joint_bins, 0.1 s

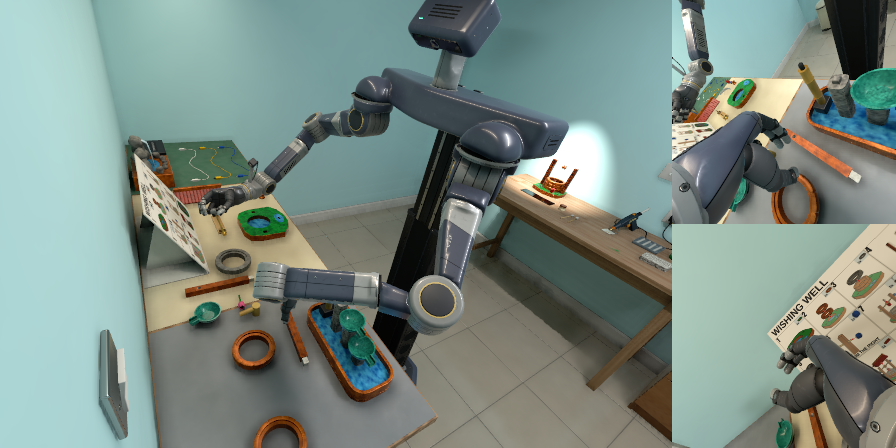R joints 82 64 -125 80 50 32 100, 543 -284 234, 50 86 -10, 86 -50 -1, 30, tips 15 24 125, 24 70 125, 6 69 126, -10 40 66, -21 39 59. L joints 31 59 -86 66 98 -83 -93, 442 85 135, -2 1 -100, 56 83 0, 37, tips 15 -20 124, 24 -72 126, 6 -72 125, -10 -40 65, -21 -39 59. Torso joints 691. Base. Camera 693 596 789, -48 -69 -55, -86 48 14

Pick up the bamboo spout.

128 127 128 127 128 129 128 81 128 128 128 128 128 128 128 128 128 128 128 128 128 128 128 117 124 131 118 126 142 136 95 128 128 128 128 128 128 128 128 128 128 128 128 128 128 129 129 128 128 128
